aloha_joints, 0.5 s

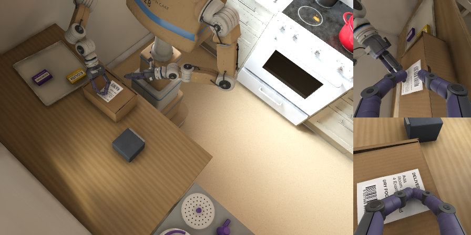R joints 37 17 -49 76 -56 -23 121, 422 -24 115, 19 63 -76, 97 -26 3, 0, tips 0 -5 145, 0 5 146. L joints 0 32 -69 109 18 -13 37, 287 9 149, 61 -72 -33, -50 -2 -87, 16, tips 0 17 146, 0 -15 147. Torso joints 708. Base. Camera 828 541 1286, -42 -16 -89, -63 76 16
[-0.003, 0.553, -1.211, 1.911, 0.310, -0.229, 0.650, 0.12, 0.000, 0.017, 0.146, 0.000, -0.015, 0.147, 0.646, 0.293, -0.852, 1.324, -0.969, -0.405, 2.117, 0.00, 0.000, -0.005, 0.145, 0.000, 0.005, 0.146, 0.708, 0.000, 0.000, 0.000]

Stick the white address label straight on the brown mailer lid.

[-0.062, 0.780, -1.179, 2.105, 0.323, -0.205, 0.693, 0.12, 0.000, 0.017, 0.146, 0.000, -0.016, 0.147, 0.549, 0.372, -0.867, 1.602, -0.978, -0.507, 2.250, 0.17, 0.000, -0.020, 0.146, 0.000, 0.019, 0.147, 0.708, 0.000, 0.000, 0.000]
